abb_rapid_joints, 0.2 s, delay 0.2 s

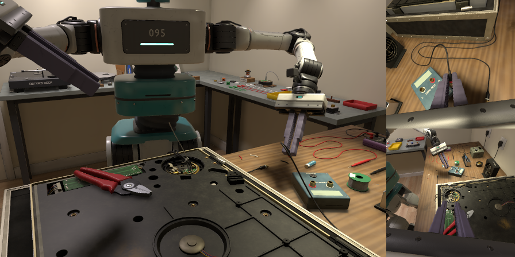R joints 84 31 -49 50 -66 108 -59, 552 -157 319, -18 75 -64, 98 9 -18, 20. L joints 98 98 -114 125 -86 38 -35, 416 320 102, 49 -43 -76, -77 -62 -14, 10. Torso joints 337. Base. Camera 1041 -98 401, -92 22 -32, 23 97 1
T_ROB_R: MoveAbsJ [84.5,30.5,-49.3,50.0,-66.4,107.5,-58.8], vmax, fine, tool0;
T_ROB_R: g_MoveTo 19.7;
T_ROB_L: MoveAbsJ [97.9,98.4,-114.5,124.7,-85.9,38.2,-34.6], vmax, fine, tool0;
T_ROB_L: g_MoveTo 9.8;
Set_torso [337.3];
Set_base [0.0,0.0,0.0];

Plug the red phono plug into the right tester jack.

T_ROB_R: MoveAbsJ [84.5,30.5,-49.3,50.0,-66.5,107.5,-58.8], vmax, fine, tool0;
T_ROB_L: MoveAbsJ [107.6,104.2,-132.6,119.9,-58.5,20.8,-64.1], vmax, fine, tool0;
T_ROB_L: g_MoveTo 0.0;
Set_base [-0.2,0.0,0.0];
